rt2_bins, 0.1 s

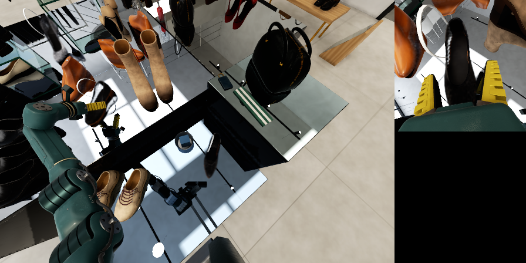R 42 652 230, 42 52 -74, 78 -62 0, 92. Base. Camera 234 44 795, 22 29 -93, 79 -61 0

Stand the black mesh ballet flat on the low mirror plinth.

0 131 133 122 128 128 127 0 128 128 128
